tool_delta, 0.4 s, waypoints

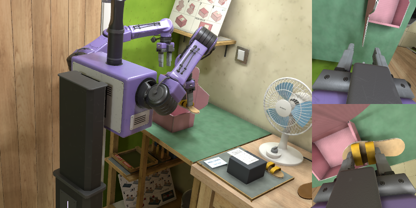R 224 692 1738, 19 98 9, 49 -1 -87, 50. L 108 593 2023, 7 99 -12, -77 -3 -64, 47. Base. Camera 864, 4 38 92, 100 -10 0

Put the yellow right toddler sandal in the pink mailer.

R503377516505500482490 L500500500500500500500 B500500500
